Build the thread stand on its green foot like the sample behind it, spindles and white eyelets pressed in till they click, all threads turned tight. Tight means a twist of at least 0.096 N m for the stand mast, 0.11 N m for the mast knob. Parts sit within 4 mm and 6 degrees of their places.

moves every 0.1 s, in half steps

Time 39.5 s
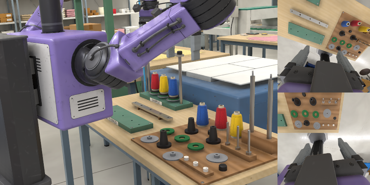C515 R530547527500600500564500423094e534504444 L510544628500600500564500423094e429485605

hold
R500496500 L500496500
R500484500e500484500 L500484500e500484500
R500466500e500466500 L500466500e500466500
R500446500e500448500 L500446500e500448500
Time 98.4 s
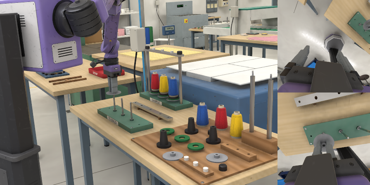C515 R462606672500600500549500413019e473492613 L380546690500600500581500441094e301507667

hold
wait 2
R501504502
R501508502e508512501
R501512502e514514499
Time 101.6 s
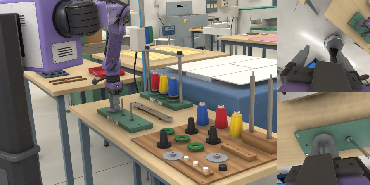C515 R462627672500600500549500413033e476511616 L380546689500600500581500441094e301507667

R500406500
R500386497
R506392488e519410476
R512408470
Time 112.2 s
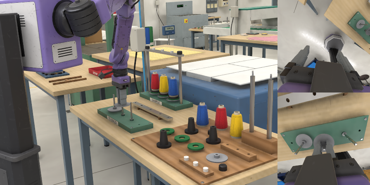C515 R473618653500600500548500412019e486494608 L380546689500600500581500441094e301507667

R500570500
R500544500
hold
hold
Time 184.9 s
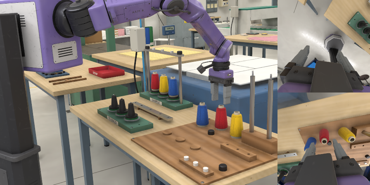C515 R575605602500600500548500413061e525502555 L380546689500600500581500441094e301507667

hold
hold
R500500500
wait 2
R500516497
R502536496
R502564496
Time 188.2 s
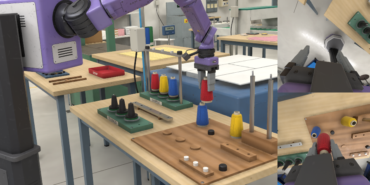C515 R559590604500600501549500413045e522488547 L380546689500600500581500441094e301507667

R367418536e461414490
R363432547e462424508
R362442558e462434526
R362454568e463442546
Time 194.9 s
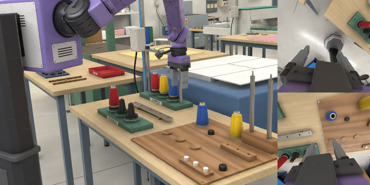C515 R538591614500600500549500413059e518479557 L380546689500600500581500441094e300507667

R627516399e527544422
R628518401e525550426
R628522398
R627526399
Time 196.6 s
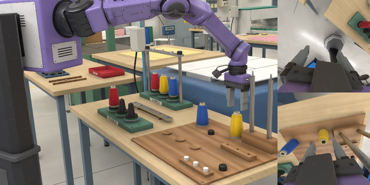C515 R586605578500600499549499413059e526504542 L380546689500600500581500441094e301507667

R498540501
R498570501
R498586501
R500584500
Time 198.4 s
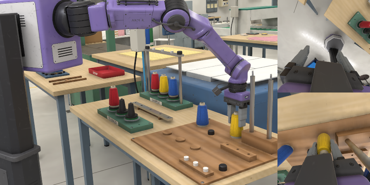C515 R586622578500600500549500413044e527515548 L380546689500600500581500441094e301507667

R490480503
R475458510
R442438524
R408430536e490406456
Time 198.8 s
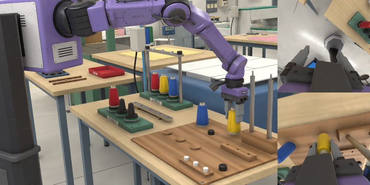C515 R582616580500600500549500413044e527509546 L380546689500600500581500441094e301507667

R381430550e485400466
R366436557e481404480
R361442567e480410504
R360448572e476414522
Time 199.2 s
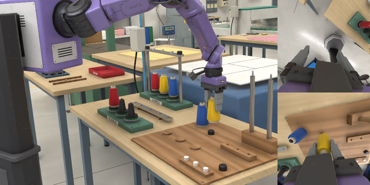C515 R563607588500600501549500413044e524495542 L380546689500600500581500441094e301507667

R361454577e474420541
R362456581e471426557
R363460585e469432569
R366462589e465440577
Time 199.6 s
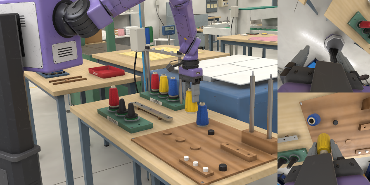C515 R543601600500600500549500413044e520483549 L380546689500600500581500441094e301507667

R367466593e463446584
R369468596e458454588
R371470598e455460591
R371472598e449466593
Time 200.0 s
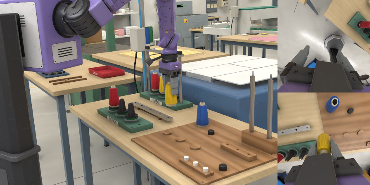C515 R524596614500600500548500413044e514475562 L380546689500600500581500441094e301507667

R370474600500500500500e446472593
R370476600e444478592
R372478602e441486592
R372482602e437492590
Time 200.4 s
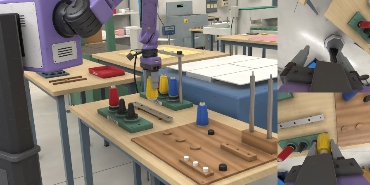C515 R505592629501600500548500412044e506471576 L380546689500600500581500441094e301507667

R372486602e434500590
R370490600e431506587
R369498599e429514586
R372506594e429522584
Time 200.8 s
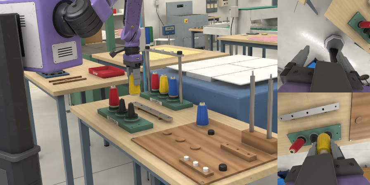C515 R486591644501600500548500412044e496472589 L380546689500600500581500441094e301507667

R391520576
R417530557
R450526533
hold
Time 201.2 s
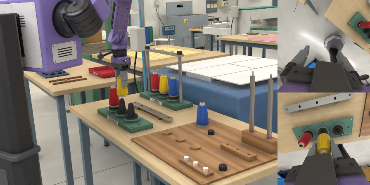C515 R473595653500600500548500412044e487476599 L380546690500600500581500441094e301507667

R491508505
R498502501500500500500
hold
hold
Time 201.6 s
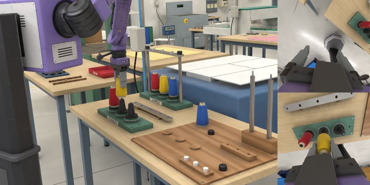C515 R473595653500600500548500412044e486477600 L380546689500600500581500441094e301507667

hold
hold
hold
R500518500
R500540500
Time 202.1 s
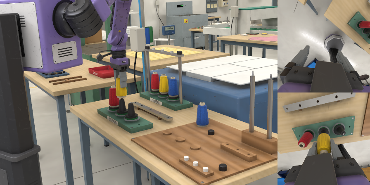C515 R473596653500600500548500412044e486477600 L380546689500600500581500441094e301507667

R500566500
R500582500
R500580500
R500568500e500552526
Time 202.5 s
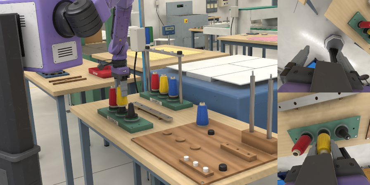C515 R473607653500600500548500412044e485484605 L380546690500600500581500441094e301507667

R499544498e504534515
Re505520506
hold
hold
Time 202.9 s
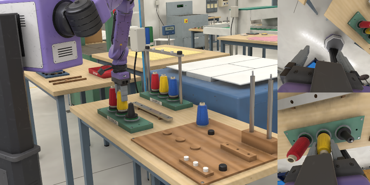C515 R473612653500600500548500412044e486488607 L380546689500600500581500441094e301507667

hold
hold
R500500500500500500514
hold
hold
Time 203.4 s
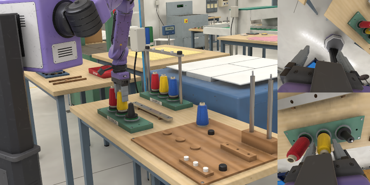C515 R473612653500600500548500412058e486488607 L380546689500600500581500441094e301507667

hold
R502494499
R502470499
R502442499
R500418500
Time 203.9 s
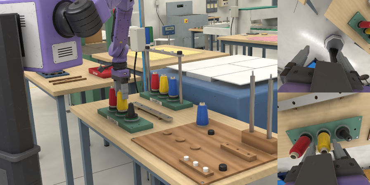C515 R473607653500600500548500412058e486486606 L380546690500600500581500441094e301507667

R505412496
R527422489
R554438474498500501503
R590458458
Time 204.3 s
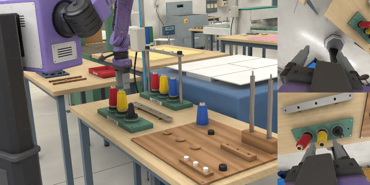C515 R477596651500600500548500412061e488477600 L380546690500600500581500441094e301507667

R618472445e574482429
R637486437e582492423
R643494432e582502420
R645500431e576510420
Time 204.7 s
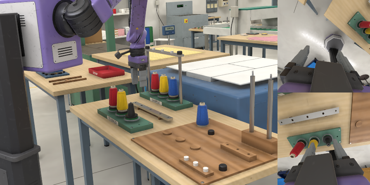C515 R496593643499600500548500412061e499475589 L380546689500600500581500441094e300507667

R645504431e571514419
R646508433e566522420
R648512431e563528423
R648516431e559534424
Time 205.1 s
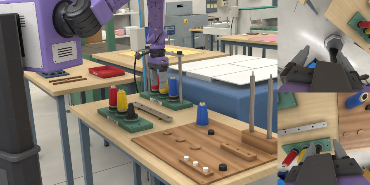C515 R518594633499600500548500412061e509478577 L380546689500600500581500441094e300507667

R647518430e554540427
R645522431
R645526431
R643532432
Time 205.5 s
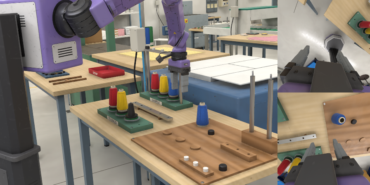C515 R539597623499600500548500413061e517484567 L380546689500600500581500441094e300507667

R639538436
R617544444e530564468
R588546456
R554534471
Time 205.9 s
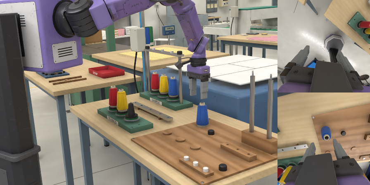C515 R557604615499600500548500412061e522493562 L380546689500600500581500441094e300507667

R528520487
R512508496
hold
hold
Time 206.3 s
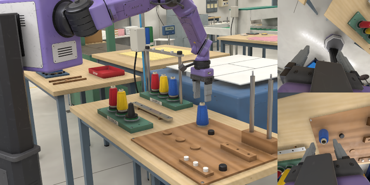C515 R559606614500600500548500412061e523496561 L380546689500600500581500441094e301507667

R500500500
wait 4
R500518500
R500540500
R500568500
R500586500
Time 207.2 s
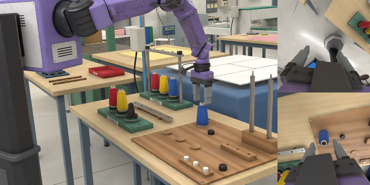C515 R559610614500600500548500412061e523499563 L380546689500600500581500441094e301507667

R500582500
R500568500502500499500
R500542500
R499522498
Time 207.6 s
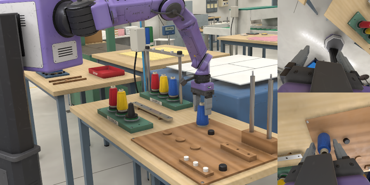C515 R559621614500600500548500412061e523506567 L380546690500600500581500441094e301507667

hold
R499502498500500500460
R499502498500500500460
R500500500500500500460
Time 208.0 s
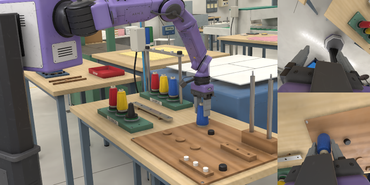C515 R559622614500600500548500412045e523507567 L380546689500600500581500441094e301507667

R500500500500500500490
R500500500500500500490
R500500500500500500490
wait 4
R491482502
R479462506
R450442515e496442488
